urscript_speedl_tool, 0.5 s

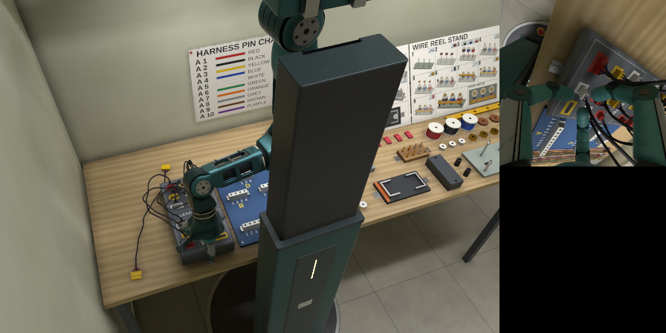R -110 1079 684, -9 96 25, -33 -26 91, 27, tips 0 -22 137, 19 11 137, -19 11 137. Base. Camera 1924, 1 75 67, 100 -2 0

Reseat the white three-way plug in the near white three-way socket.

speedl(in_tool([0.000, 0.000, 0.000, 0.02, 0.01, -0.02]), a=5)
rq_move(246)
set_thumb([0.000, 0.024, -0.010])
set_index([-0.028, -0.016, -0.015])
set_middle([0.027, -0.016, -0.015])
set_base([0.000, 0.000, 0.000])
